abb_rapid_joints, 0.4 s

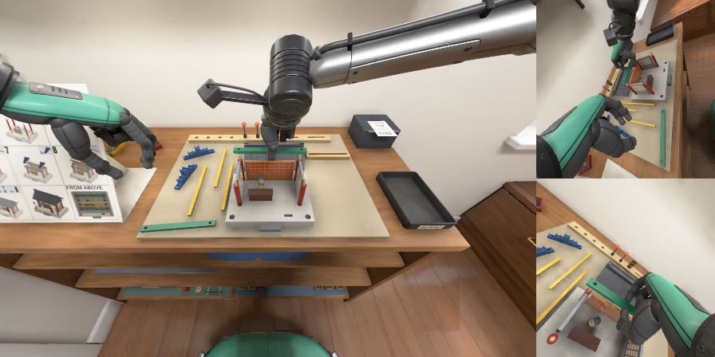R joints 137 27 -113 112 77 -67 88, 525 -5 125, 0 2 -100, 100 2 0, 3, tips 18 34 106, 18 59 108, 7 45 62, -10 42 56, -22 42 51. L joints 140 89 -102 130 110 -70 -6, 415 230 188, 1 0 -100, -65 76 -1, 30, tips 15 -25 125, 24 -69 126, 6 -69 125, -10 -40 66, -21 -39 60. Torso joints 153. Base. Head 0 33. Camera 195 0 391, 68 0 -73, 0 -100 0
T_ROB_R: MoveAbsJ [136.9,26.7,-112.9,111.8,76.6,-67.2,88.0], vmax, fine, tool0;
T_ROB_R: g_MoveTo 3.4;
T_ROB_R: Set_thumb [17.7,33.6,106.0];
T_ROB_R: Set_index [18.3,58.6,107.6];
T_ROB_R: Set_middle [6.6,45.4,62.4];
T_ROB_R: Set_ring [-10.4,42.3,56.1];
T_ROB_R: Set_little [-21.9,41.9,50.8];
T_ROB_L: MoveAbsJ [140.4,88.8,-102.3,129.8,110.0,-70.4,-6.0], vmax, fine, tool0;
T_ROB_L: g_MoveTo 29.5;
T_ROB_L: Set_thumb [14.6,-24.6,124.8];
T_ROB_L: Set_index [23.8,-69.1,125.6];
T_ROB_L: Set_middle [6.0,-69.1,125.2];
T_ROB_L: Set_ring [-9.7,-40.1,66.0];
T_ROB_L: Set_little [-21.4,-38.9,59.7];
Set_torso [153.1];
Set_base [0.0,0.0,0.0];
Set_head [0.0,32.6];

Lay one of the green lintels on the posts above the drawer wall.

T_ROB_R: MoveAbsJ [137.3,26.1,-113.9,113.3,73.5,-67.2,90.9], vmax, fine, tool0;
T_ROB_R: g_MoveTo 0.0;
T_ROB_R: Set_thumb [18.5,38.4,103.6];
T_ROB_R: Set_index [19.3,52.9,105.0];
T_ROB_R: Set_middle [6.6,44.6,62.9];
T_ROB_R: Set_ring [-10.6,42.5,56.0];
T_ROB_R: Set_little [-21.5,41.9,50.7];
T_ROB_L: g_MoveTo 29.7;
T_ROB_L: Set_thumb [14.8,-25.0,124.8];
T_ROB_L: Set_index [23.8,-68.6,125.5];
T_ROB_L: Set_middle [6.0,-68.8,125.9];
T_ROB_L: Set_ring [-9.7,-40.4,65.7];
T_ROB_L: Set_little [-21.2,-38.9,59.8];
Set_base [0.0,-0.1,0.0];
